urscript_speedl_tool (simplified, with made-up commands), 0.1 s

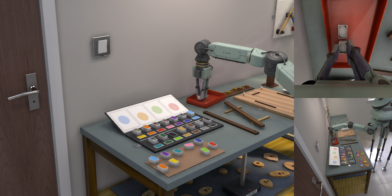R 274 655 1853, 0 100 0, 74 0 -67, 21. Base. Camera 685, 0 34 94, 100 1 0

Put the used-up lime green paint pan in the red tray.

speedl(in_tool([0.004, -0.001, 0.028, 0.00, 0.00, 0.00]), a=5)
rq_move(232)
set_base([0.000, 0.000, 0.00])
